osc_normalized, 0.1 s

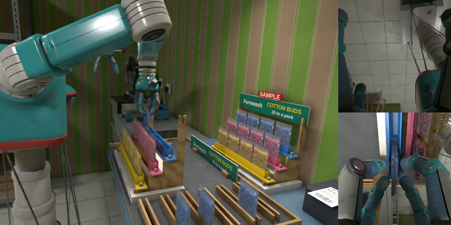R 394 -166 198, -1 -4 -100, -64 77 -2, 22, tips 0 -18 124, 19 0 124, 0 18 124, -18 0 123. L 332 269 321, 0 0 -100, 62 -78 0, 126, tips 0 73 123, 73 0 123, 0 -73 123, -73 0 123. Base. Camera 108 -936 372, 43 88 -21, 90 -43 3

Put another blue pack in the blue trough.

[-0.003, -0.005, 0.078, 0.000, 0.000, 0.000, 0.42, 0.000, 0.000, 0.000, -0.010, 0.000, -0.001, 0.000, 0.000, 0.000, 0.007, 0.000, 0.000, 0.000, 0.000, 0.000, 0.000, 0.000, 0.000, -1.00, 0.000, 0.000, 0.000, 0.000, 0.000, 0.000, 0.000, 0.000, 0.000, 0.000, 0.000, 0.000, 0.000, 0.000, 0.000]
